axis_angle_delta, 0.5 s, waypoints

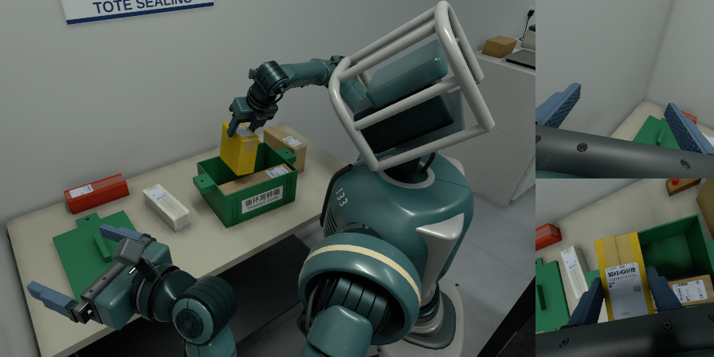R 458 -188 258, 48 -16 -86, -56 -82 -16, 54. L 416 386 358, 100 0 -7, 0 -100 -4, 110. Base. Camera 46 595 763, 31 -74 -60, -91 -41 3

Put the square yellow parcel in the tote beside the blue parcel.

right position: 4.7 1.1 -1.2; rotation: -0.32 -0.51 0.80 0.1; gripper: 5.1
left position: 0.0 0.0 0.0
base: 0.0 0.0 0.0
